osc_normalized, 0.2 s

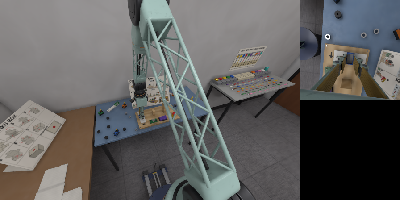R 718 52 53, 0 0 -100, 100 0 0, 29. Base. Camera 60 184 826, 71 -23 -66, -31 -95 0

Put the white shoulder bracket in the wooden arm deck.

[0.000, 0.000, 0.000, 0.000, 0.000, 0.000, 1.00, 0.000, 0.000, 0.000]
